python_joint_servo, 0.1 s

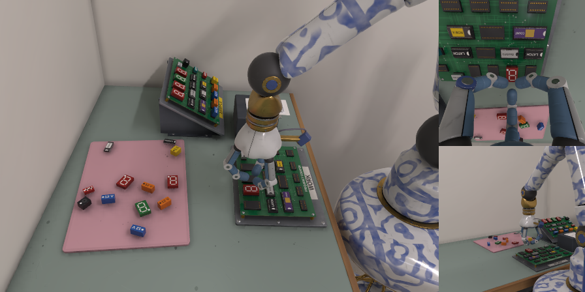R joints 5 13 5 122 -2 45 -61, 426 -8 61, 0 -1 -100, 48 88 0, 14, tips 0 -16 132, 13 7 132, -13 8 133. Torso joints 483. Base. Camera 526 540 594, -3 -78 -63, -100 0 6
arm.servo_j([0.092, 0.225, 0.082, 2.125, -0.034, 0.792, -1.063])
arm.gripper.move(0.014)
arm.move_thumb(0.000, -0.016, 0.132)
arm.move_index(0.013, 0.007, 0.132)
arm.move_middle(-0.013, 0.008, 0.133)
torso.move(0.483)
base.move(0.000, 0.000, 0.000)

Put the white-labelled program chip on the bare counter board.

arm.servo_j([0.095, 0.226, 0.081, 2.125, -0.032, 0.791, -1.068])
arm.gripper.move(0.015)
arm.move_thumb(0.000, -0.015, 0.133)
arm.move_index(0.013, 0.008, 0.133)
base.move(0.000, -0.004, 0.000)
